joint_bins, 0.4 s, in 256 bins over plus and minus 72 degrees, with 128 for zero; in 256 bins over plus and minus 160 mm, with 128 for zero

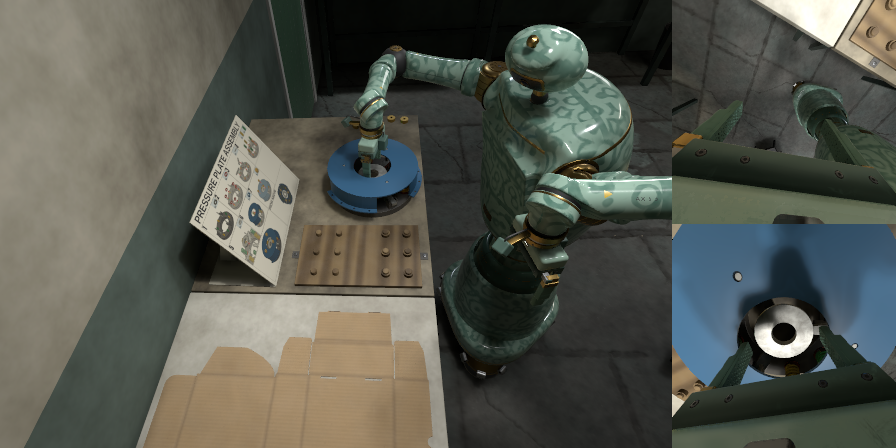R joints 105 40 -86 110 -124 115 60, 482 -162 84, 0 1 -100, -48 -87 -1, 94. L joints 43 136 -14 134 164 -96 50, 286 378 220, 0 0 -100, 0 -100 0, 110. Torso joints 237. Base. Camera 661 785 925, -3 -66 -75, -99 14 -8

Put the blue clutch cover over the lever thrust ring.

124 128 127 129 126 124 130 254 128 128 128 128 128 128 128 255 128 128 128 128
